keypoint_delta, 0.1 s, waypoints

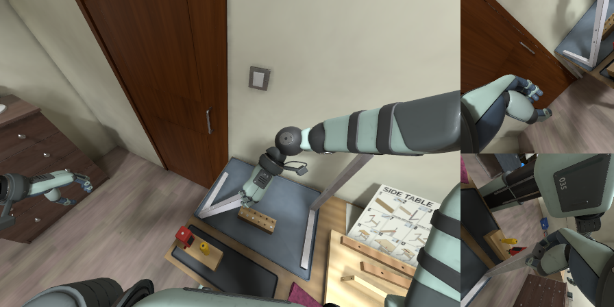R 47 419 208, -35 92 19, -46 1 -89, 9, tips 13 27 103, 13 59 105, 6 38 53, -8 36 47. L -437 414 210, 0 100 2, -43 1 -90, 30, tips 12 -18 105, 18 -61 106, 3 -60 106, -10 -62 103. Base. Head 6 48. Camera 820, 0 74 67, 100 0 0

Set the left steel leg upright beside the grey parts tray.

R462483520476488502484488518t506540474i512451465m500500500r500500500 L499500499504500506501499498t500500500m500500500r500499500 B500500500
